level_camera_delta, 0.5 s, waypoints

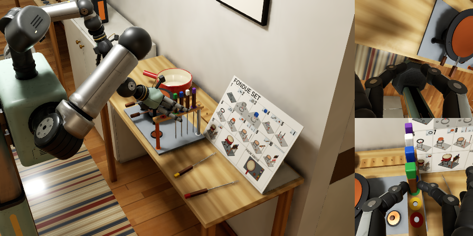R -24 920 1363, 73 58 36, 46 -2 -89, 13, tips 0 -18 145, 23 88 140, 0 13 147, -23 87 140. L -306 933 1697, 32 94 -9, 67 -30 -68, 21, tips 0 20 145, 23 -103 129, 0 -19 147, -23 -102 129. Base. Camera 1135, 0 59 81, 100 1 0

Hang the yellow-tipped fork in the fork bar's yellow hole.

R487488489501501501507t500497500i500513491m500504500r500513491 L500500500500500500501t500500500i500500500m500501500r500500500 B500500500
